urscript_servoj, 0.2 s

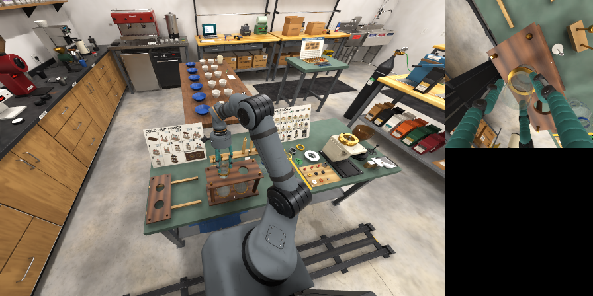R joints 42 -63 39 90 -17 80 70, 477 37 299, -29 -1 -96, 92 26 -28, 60. Torso joints 878. Base. Camera 18 150 952, 66 -16 -73, -23 -97 0
servoj([0.7345, -1.0921, 0.6740, 1.5635, -0.2945, 1.3977, 1.2152])
rq_move(136)
set_torso([0.878])
set_base([0.000, 0.000, 0.0000])

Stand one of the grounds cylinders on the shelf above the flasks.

servoj([0.7348, -1.0925, 0.6765, 1.5638, -0.2932, 1.3945, 1.2161])
rq_move(158)
